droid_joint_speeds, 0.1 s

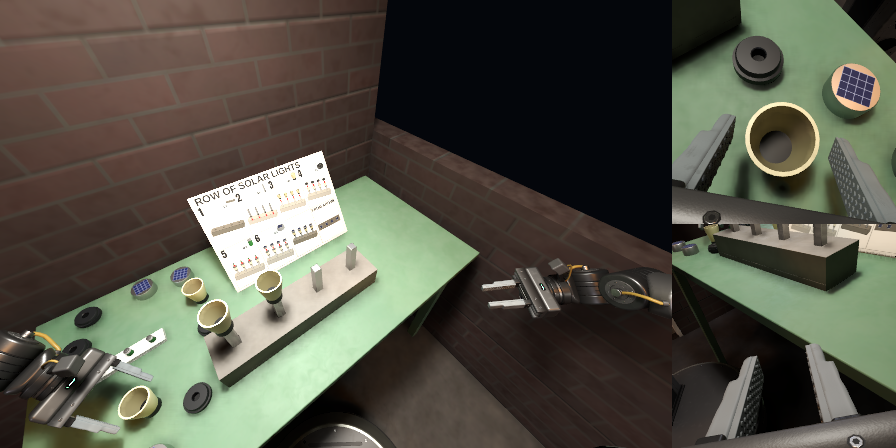R joints 67 73 -110 83 -13 65 -148, 426 -398 98, 7 95 -32, 100 -4 8, 35. L joints 78 92 -114 119 -51 24 9, 228 408 72, -15 -63 -76, -97 24 0, 74. Torso joints 702. Base. Camera 131 -2 662, 70 -1 -71, -2 -100 0

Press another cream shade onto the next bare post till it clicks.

[0.00, 0.00, 0.00, -0.01, 0.00, 0.00, 0.00, 0.68, -0.07, -0.11, -0.05, 0.07, 0.10, -0.18, 0.11, 0.69, 0.000, 0.000, 0.000, 0.00]
